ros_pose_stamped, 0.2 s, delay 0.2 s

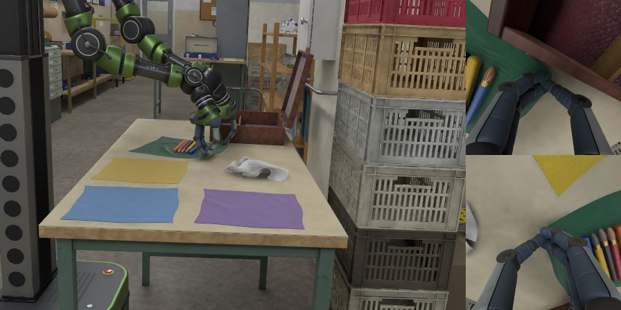R 567 -164 884, -1 1 -100, -86 52 2, 0, tips 0 -5 145, 12 3 147, -12 2 147. L 618 65 868, -1 -1 -100, 93 36 -1, 0, tips 0 8 146, 12 -5 147, -12 -4 148. Base. Camera 666 -1804 1286, -1 97 -25, 100 2 5
right_pose: {position: {x: 0.5674, y: -0.1644, z: 0.8838}, orientation: {x: 0.491, y: -0.871, z: -0.009, w: 0.003}}
right_gripper: {position: 0.0000}
right_thumb: {thumb_x: 0.0000, thumb_y: -0.0048, thumb_z: 0.1454}
right_index: {index_x: 0.0115, index_y: 0.0033, index_z: 0.1471}
right_middle: {middle_x: -0.0115, middle_y: 0.0018, middle_z: 0.1469}
left_pose: {position: {x: 0.6185, y: 0.0649, z: 0.8679}, orientation: {x: -0.565, y: -0.825, z: 0.006, w: 0.002}}
left_gripper: {position: 0.0000}
left_thumb: {thumb_x: 0.0000, thumb_y: 0.0077, thumb_z: 0.1463}
left_index: {index_x: 0.0115, index_y: -0.0050, index_z: 0.1475}
left_middle: {middle_x: -0.0115, middle_y: -0.0036, middle_z: 0.1476}
base: {forward: 0.0000, left: 0.0000, turn_left: 0.000}

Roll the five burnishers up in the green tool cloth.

right_pose: {position: {x: 0.5607, y: -0.1618, z: 0.8949}, orientation: {x: 0.491, y: -0.871, z: 0.013, w: -0.018}}
right_thumb: {thumb_x: 0.0000, thumb_y: 0.0111, thumb_z: 0.1374}
right_index: {index_x: 0.0115, index_y: -0.0097, index_z: 0.1411}
right_middle: {middle_x: -0.0115, middle_y: -0.0113, middle_z: 0.1408}
left_pose: {position: {x: 0.6122, y: 0.0673, z: 0.8829}, orientation: {x: -0.565, y: -0.825, z: -0.008, w: -0.031}}
left_thumb: {thumb_x: 0.0000, thumb_y: -0.0095, thumb_z: 0.1372}
left_index: {index_x: 0.0115, index_y: 0.0101, index_z: 0.1405}
left_middle: {middle_x: -0.0115, middle_y: 0.0114, middle_z: 0.1407}
base: {forward: 0.0001, left: 0.0001, turn_left: 0.000}
